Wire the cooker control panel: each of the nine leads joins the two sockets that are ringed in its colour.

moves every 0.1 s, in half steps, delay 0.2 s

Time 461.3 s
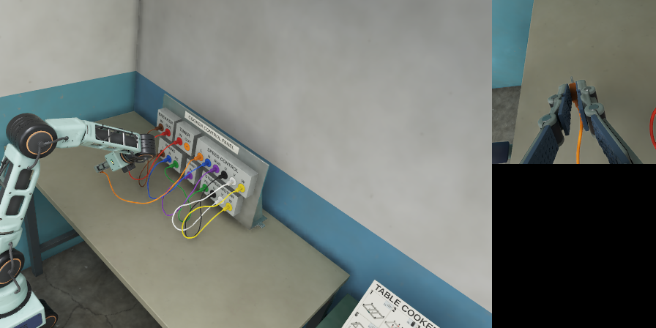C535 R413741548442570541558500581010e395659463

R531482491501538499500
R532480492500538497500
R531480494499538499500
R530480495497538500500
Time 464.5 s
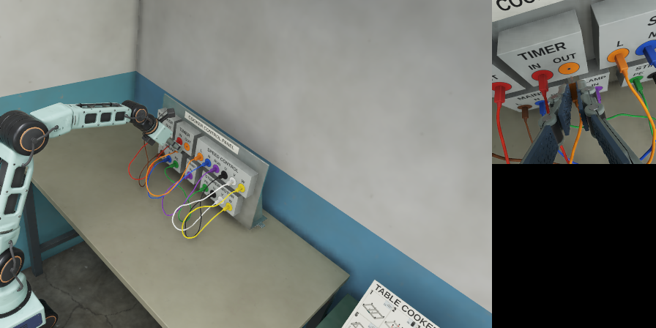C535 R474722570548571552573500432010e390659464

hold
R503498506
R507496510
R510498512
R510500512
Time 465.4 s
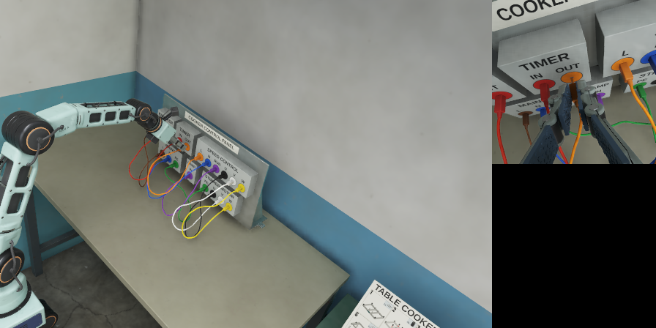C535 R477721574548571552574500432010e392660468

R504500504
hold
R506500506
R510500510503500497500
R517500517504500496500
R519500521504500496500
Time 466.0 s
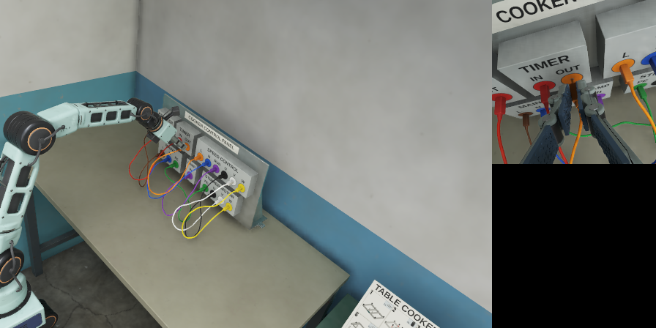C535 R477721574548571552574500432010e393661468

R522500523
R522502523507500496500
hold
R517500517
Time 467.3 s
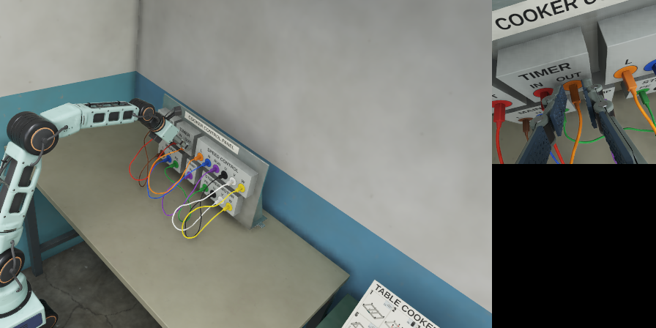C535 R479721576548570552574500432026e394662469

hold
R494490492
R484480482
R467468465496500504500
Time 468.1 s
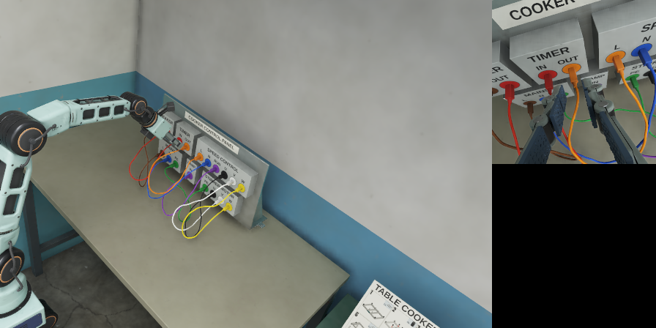C535 R471715567545574550574500432026e390658462

R442502407492500509540
R449498399493500507540
R456494398493500507540
R462490398492500509540
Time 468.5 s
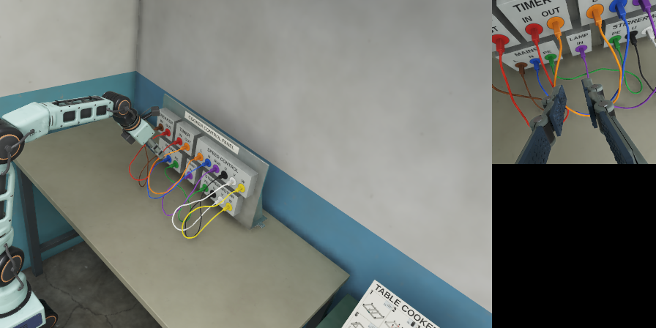C535 R457716547540581544574500433029e384653446

R465488398489500509540
R472488410489500509540
R478492427489500509540
R486494451493500507540
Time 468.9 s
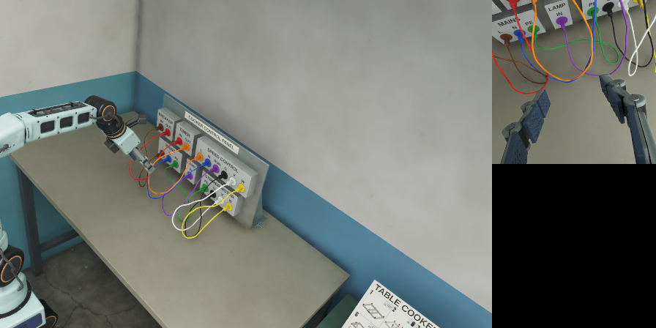C535 R449713525535585539574500433081e378652426

R492496470496500504535
R497498486
hold
hold
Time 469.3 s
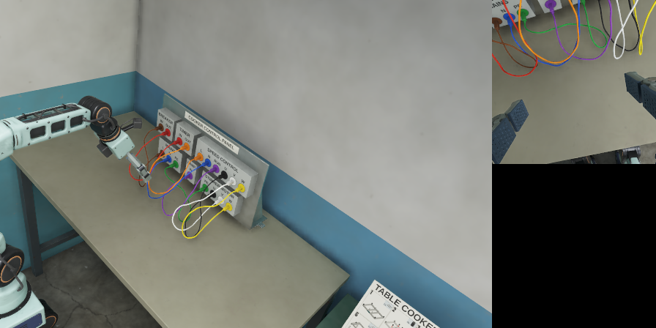C535 R447712516532588536574500433137e376653418

hold
hold
hold
hold
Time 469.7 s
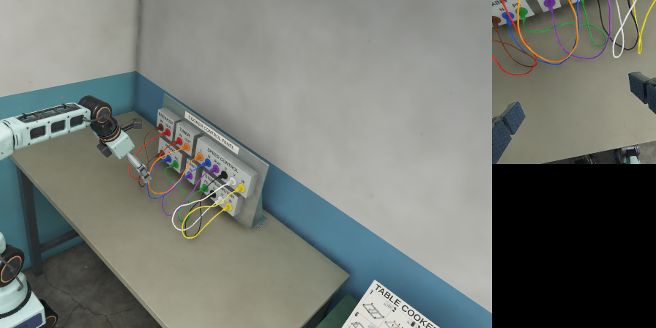C535 R447712516532588536574500433138e376653418

hold
hold
hold
hold
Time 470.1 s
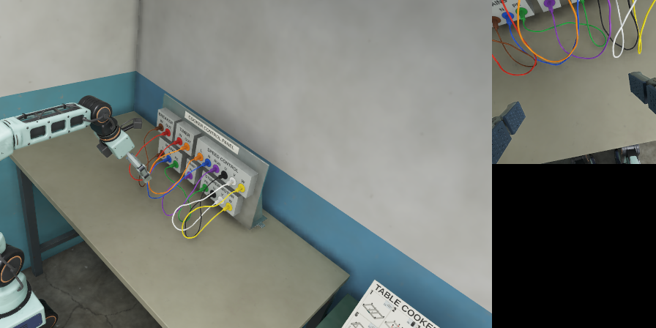C535 R447712516532588536574500433138e376653418

done
